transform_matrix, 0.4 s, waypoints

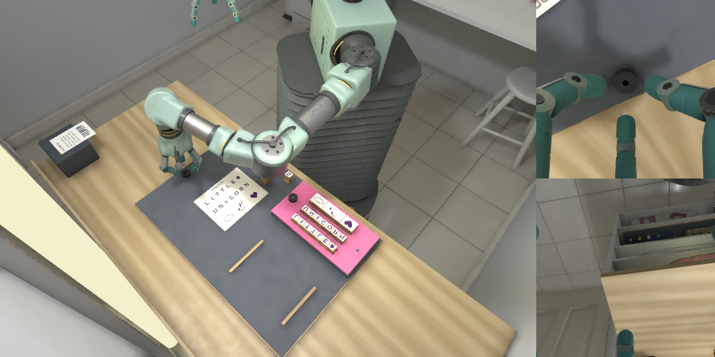R 423 -159 236, 0 0 -100, 0 100 0, 142, tips 0 -82 147, 71 41 147, -71 41 147. L 558 320 57, 0 0 -100, 78 63 0, 38, tips 0 27 146, 23 -14 146, -23 -13 146. Base. Camera 383 967 882, -6 -57 -82, -99 13 -1
right matrix: -1.000 0.000 -0.002 0.423 0.000 1.000 0.000 -0.159 0.002 0.000 -1.000 0.236; gripper: 0.142; thumb: 0.000 -0.082 0.147; index: 0.071 0.041 0.147; middle: -0.071 0.041 0.147
left matrix: -0.627 0.779 0.001 0.558 0.779 0.627 -0.004 0.320 -0.003 -0.002 -1.000 0.057; gripper: 0.038; thumb: 0.000 0.027 0.146; index: 0.023 -0.014 0.146; middle: -0.023 -0.013 0.146
base: 0.000 0.000 0.000

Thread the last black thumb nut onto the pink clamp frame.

right matrix: -1.000 0.000 -0.001 0.423 0.000 1.000 0.000 -0.158 0.001 0.000 -1.000 0.236
left matrix: -0.624 0.781 0.000 0.558 0.781 0.624 -0.004 0.320 -0.004 -0.002 -1.000 0.026; gripper: 0.031; thumb: 0.000 0.022 0.146; index: 0.020 -0.012 0.146; middle: -0.020 -0.012 0.146
